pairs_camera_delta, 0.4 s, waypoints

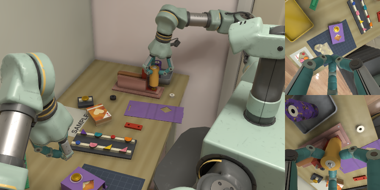R 47 -91 1280, -19 78 60, 18 63 -76, 32, tips 0 -26 132, 20 12 132, -19 11 132. L -181 125 711, 5 66 75, 25 -74 63, 0, tips 0 7 147, 6 -5 147, -7 -4 147. Base. Camera 744, 2 -83 -56

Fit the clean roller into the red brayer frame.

R: position x=-1 y=+19 z=+12 rotation rx=+0.1 ry=-0.1 rz=+0.1 grip=-15 thumb thumb_x=+0 thumb_y=+8 thumb_z=-4 index index_x=-12 index_y=-7 index_z=-7 middle middle_x=+12 middle_y=-8 middle_z=-7 | L: position x=+0 y=+0 z=-1 rotation rx=+0.1 ry=+0.0 rz=+0.0 thumb thumb_x=+0 thumb_y=-4 thumb_z=-2 index index_x=-4 index_y=+3 index_z=-3 middle middle_x=+4 middle_y=+2 middle_z=-3 | base forward=+0 left=+0 turn_left=+0.0
